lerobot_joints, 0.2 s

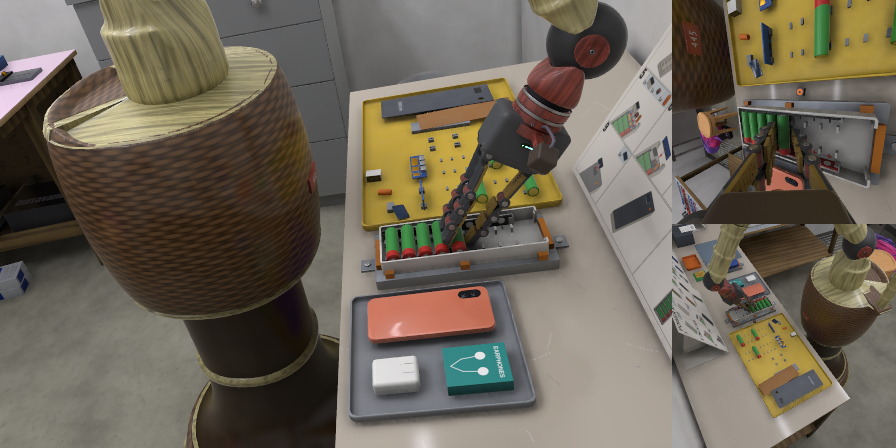R joints 16 39 30 87 -13 56 -99, 436 -167 808, -54 -5 -84, 84 6 -54, 24. Torso joints 257. Camera 435 -822 1314, -20 79 -58, 98 11 -19
{"j1.pos": 15.5, "j2.pos": 38.5, "j3.pos": 30.4, "j4.pos": 86.7, "j5.pos": -13.4, "j6.pos": 55.7, "j7.pos": -99.2, "grip.pos": 18, "t1.pos": 256.6}

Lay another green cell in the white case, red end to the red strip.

{"j1.pos": 15.5, "j2.pos": 38.5, "j3.pos": 30.5, "j4.pos": 86.8, "j5.pos": -13.5, "j6.pos": 55.7, "j7.pos": -99.2, "grip.pos": 24, "t1.pos": 256.6}
